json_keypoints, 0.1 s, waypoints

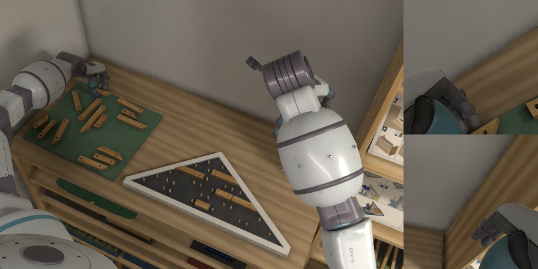R 716 61 569, 0 0 -100, 100 0 0, 119, tips 21 -14 152, 30 130 154, 6 130 155. L 589 944 33, -1 1 -100, -88 -47 1, 25, tips 21 -35 153, 33 -81 155, 9 -80 155. Base. Camera 54 -342 1391, 41 48 -78, 78 -62 3
{"right": {"points": [716.2, 60.3, 688.5, 646.6, 60.7, 568.6, 785.6, 60.7, 568.5], "thumb": [21.3, -13.6, 151.9], "index": [29.9, 129.6, 153.6], "middle": [5.7, 130.3, 154.5]}, "left": {"points": [590.6, 942.7, 152.6, 569.2, 932.9, 32.8, 609.0, 954.4, 32.4], "thumb": [21.2, -35.2, 153.3], "index": [33.3, -81.2, 155.0], "middle": [9.3, -80.5, 154.9]}, "base": [0.0, 0.0, 0.000]}

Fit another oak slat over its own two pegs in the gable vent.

{"right": {"points": [715.9, 60.3, 688.4, 646.4, 60.7, 568.4, 785.4, 60.7, 568.4]}, "left": {"points": [589.1, 942.8, 150.3, 568.4, 932.6, 30.3, 608.7, 954.4, 30.2], "thumb": [21.4, -35.6, 153.3], "index": [34.3, -81.4, 155.0], "middle": [9.3, -80.4, 154.9]}, "base": [0.2, 0.3, 0.000]}
